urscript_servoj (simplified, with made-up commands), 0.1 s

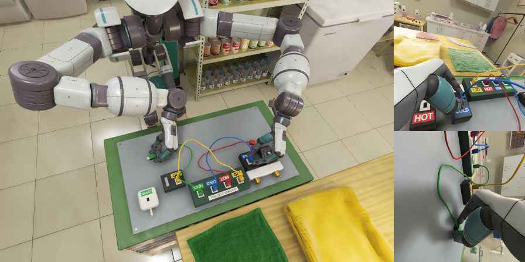R joints 147 33 -117 127 52 -105 69, 672 -171 25, 8 -73 -68, 99 10 0, 9, tips 21 37 153, 23 80 155, 8 54 93. L joints 134 60 -101 98 106 -31 44, 846 199 70, -2 -71 -70, -100 3 0, 4, tips 22 -40 153, 24 -74 155, 9 -55 79. Torso joints 288. Base. Camera 1080 -190 840, -48 24 -85, 37 93 5
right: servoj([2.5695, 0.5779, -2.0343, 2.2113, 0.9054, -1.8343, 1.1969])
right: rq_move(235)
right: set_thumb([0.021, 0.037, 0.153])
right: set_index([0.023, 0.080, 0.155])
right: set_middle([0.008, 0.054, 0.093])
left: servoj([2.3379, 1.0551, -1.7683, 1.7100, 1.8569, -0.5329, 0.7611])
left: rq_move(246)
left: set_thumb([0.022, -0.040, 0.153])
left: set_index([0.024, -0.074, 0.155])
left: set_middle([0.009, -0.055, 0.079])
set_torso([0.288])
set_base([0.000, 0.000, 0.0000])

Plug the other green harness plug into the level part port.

right: servoj([2.5680, 0.5785, -2.0345, 2.2090, 0.9067, -1.8296, 1.1936])
right: rq_move(234)
right: set_index([0.023, 0.081, 0.155])
left: servoj([2.3362, 1.0534, -1.7685, 1.7083, 1.8585, -0.5329, 0.7593])
left: rq_move(255)
left: set_thumb([0.023, -0.051, 0.150])
left: set_index([0.026, -0.063, 0.152])
